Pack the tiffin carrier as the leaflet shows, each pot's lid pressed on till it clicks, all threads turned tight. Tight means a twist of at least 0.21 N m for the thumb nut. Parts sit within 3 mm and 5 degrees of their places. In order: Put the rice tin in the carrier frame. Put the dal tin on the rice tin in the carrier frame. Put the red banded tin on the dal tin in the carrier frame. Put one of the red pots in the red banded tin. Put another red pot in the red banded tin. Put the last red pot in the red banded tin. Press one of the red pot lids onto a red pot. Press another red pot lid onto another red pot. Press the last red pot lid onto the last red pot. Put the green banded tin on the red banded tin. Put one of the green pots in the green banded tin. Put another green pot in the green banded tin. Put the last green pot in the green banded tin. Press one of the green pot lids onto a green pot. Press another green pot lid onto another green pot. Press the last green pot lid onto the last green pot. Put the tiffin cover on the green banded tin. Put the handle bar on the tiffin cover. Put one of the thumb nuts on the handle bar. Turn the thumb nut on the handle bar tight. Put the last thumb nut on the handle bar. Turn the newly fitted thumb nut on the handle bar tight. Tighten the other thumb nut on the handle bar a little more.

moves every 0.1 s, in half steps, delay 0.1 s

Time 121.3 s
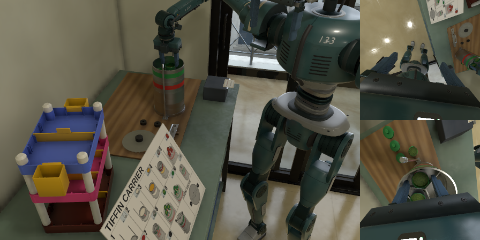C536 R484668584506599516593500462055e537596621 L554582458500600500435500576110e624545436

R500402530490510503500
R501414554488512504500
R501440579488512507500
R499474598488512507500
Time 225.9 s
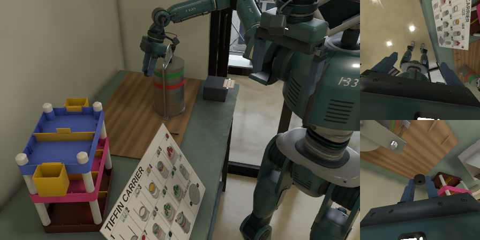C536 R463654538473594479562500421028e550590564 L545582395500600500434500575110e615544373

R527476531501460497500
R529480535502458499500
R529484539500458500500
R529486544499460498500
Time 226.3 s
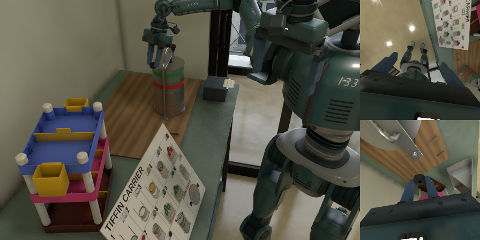C536 R468650545480594472582500443028e554593566 L545582395500600500434500575110e615544373

R530488545499460498500
R531490547500460500500
R530494545500464500500
R525496539502472499500
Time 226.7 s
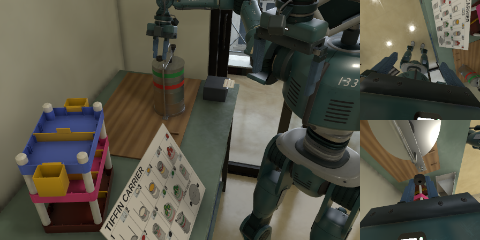C536 R475647554489594467595500469028e556596566 L545582395500600500434500575110e615544373

R515498526502482499500
hold
R501500502500498500500
hold
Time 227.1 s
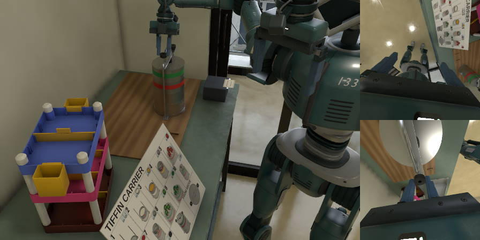C536 R477647559493594467598500479028e556596566 L545582395500600500434500575110e615544373

hold
R496506484
R493512470
R494520471
R498524483
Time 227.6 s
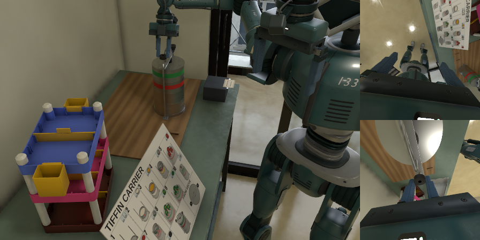C536 R477648556493594467598500479028e556597566 L545582395500600500434500575110e615544373

R498522492
R499518498
R500514500
R500514500
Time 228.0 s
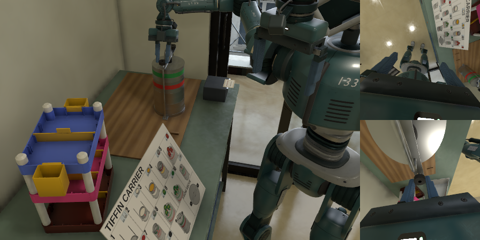C536 R476652554493594467598500479028e556597567 L545582395500600500434500575110e615544373

hold
hold
hold
R498502501
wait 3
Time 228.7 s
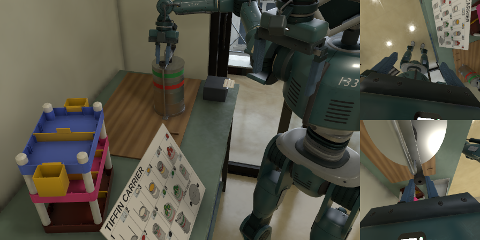C536 R476653554493594466598500479028e556598567 L545582395500600500434500575110e615544373

R500500500
hold
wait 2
R498500501500500500511
hold
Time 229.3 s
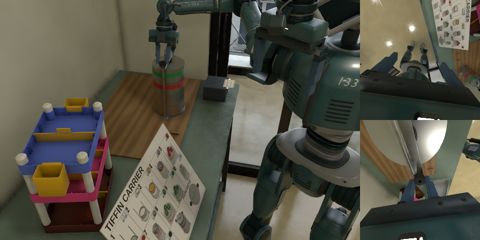C536 R476653554493594466598500479028e556598567 L545582395500600500434500575110e615544373

hold
hold
R502500499504498498500
R503500501514492497500
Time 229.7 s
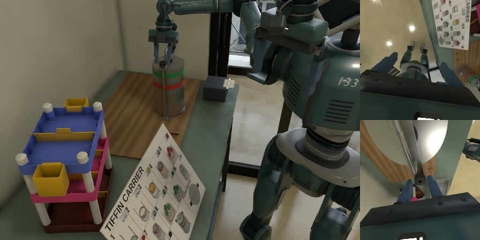C536 R476653554493594467598500479039e556598567 L545582395500600500434500575110e615544373

R501500502525486496500
R501500502531484495500
R499502503531484495500
R499502503531484495500
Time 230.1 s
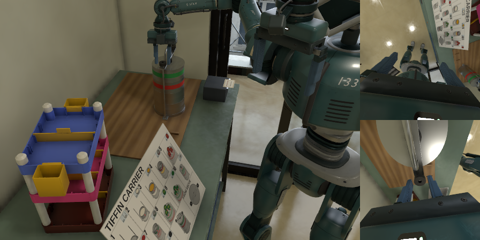C536 R477653554498599484599500489039e554594566 L545582395500600500434500575110e615544373

R499502503529474499500
R500500500518442500500
R501500502506410499500e497514504
R500500500499392498500
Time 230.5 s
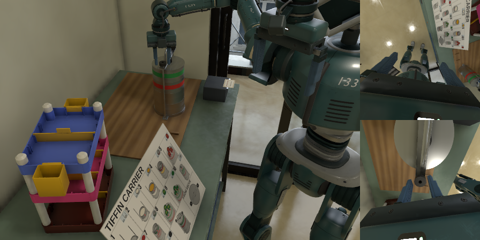C536 R477654554500600500598500520039e551590564 L545582395500600500434500575110e615544373

R500502500499390498500
R500502500500390500500
R500500500500390500500e500518504
R500500500499388498500
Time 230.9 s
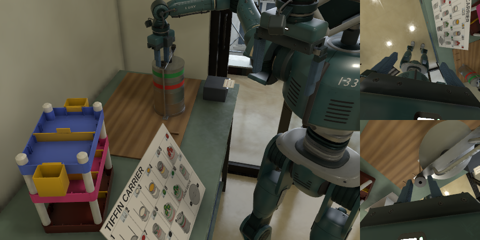C536 R477654554500600500554500584039e551593565 L545582395500600500434500575110e615544373

R500500500499398498500
R500500500499438498500
R500500500500478500500
hold
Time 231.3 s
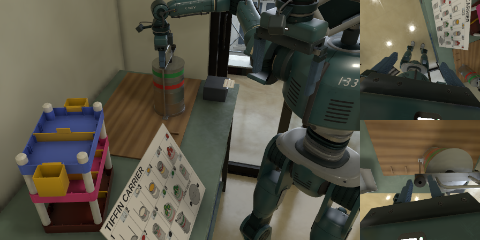C536 R477654555500600500500500600039e551596566 L545582395500600500434500575110e615544373

hold
R500500500500550500487e500500500
R500500500500600500500
R502500499501622502500
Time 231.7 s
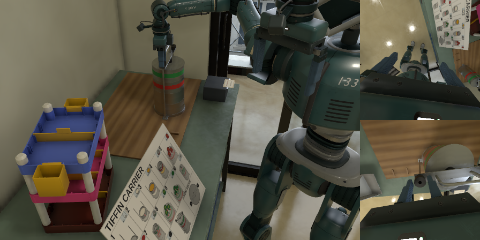C536 R477654555500600500522500597032e551596566 L545582395500600500434500575110e615544373

R503500501501622502500
R502500499501624502500e503486496
R502498499500624500500
R502498499500624500500
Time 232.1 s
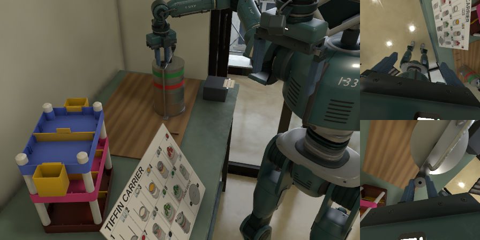C536 R477654555500600500590500544027e551592565 L545582395500600500434500575110e615544373

R502498499501624502500e500482496
R502498499501622502500
R500498500501622502500
R500498500501624502500
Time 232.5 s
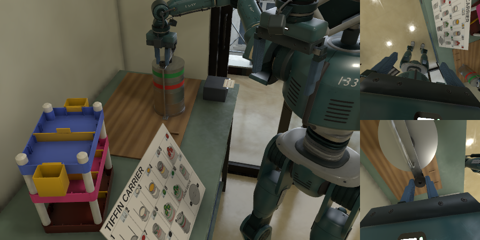C536 R477654555500600500591500459027e551589564 L545582395500600499434500575110e615544373

R500498500501624502500
R500498500501622502500e498480492
R500498500501622502500
R498496501502624504500
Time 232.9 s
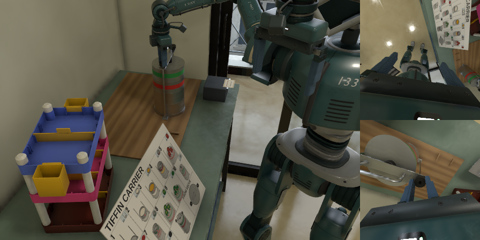C536 R477654554501600499526499403027e550583562 L545582395500600500434500575110e615544373

R498496501502624504500
R498496501501622502500e494472485
R499496503501622502500
R499496503501624502500
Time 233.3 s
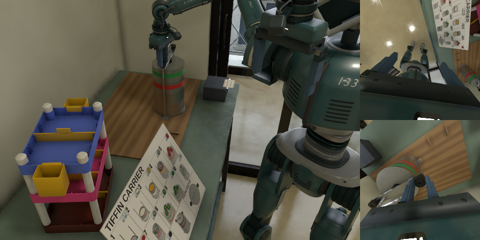C536 R477655554500600499441499419027e549578559 L545582395500600500434500575110e615544373

R499496503501624502500e490468480
R501494502501624502500
R501494502501624502500
R502494504503624501500
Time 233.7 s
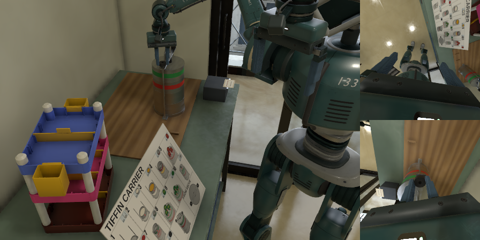C536 R477655554500600499400500495027e547571555 L545582395500600499434500575110e615544373

R502494504503618501500e485466472
R502494504501590502500
R502494504501560502500
R502494504501544502500
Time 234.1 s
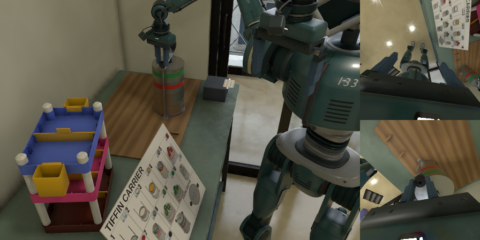C536 R477655554500600499423500564027e544565549 L545582395500600499434500575110e615544373

R501494502500540500500
R501494502500540500500
R501494502502546499500
R503494501503574501500e488478477
